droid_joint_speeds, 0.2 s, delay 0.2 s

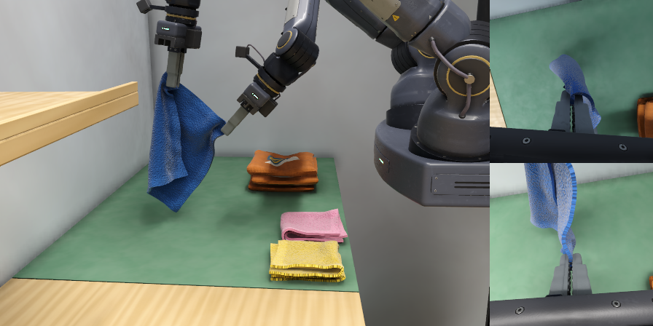R joints -11 53 32 112 73 -62 -62, 502 8 985, 67 -6 -74, -9 -100 0, 3. L joints -16 53 17 58 -38 74 21, 615 26 1090, 18 1 -98, -27 -96 -6, 3. Torso joints 584. Base. Camera 336 1107 1192, 11 -96 -25, -99 -11 -2

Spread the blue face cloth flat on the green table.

[0.06, -0.16, 0.04, 0.14, 0.10, 0.02, 0.00, 1.00, -0.04, 0.09, 0.07, -0.06, -0.06, 0.01, -0.39, 1.00, 0.000, 0.000, 0.000, 0.00]
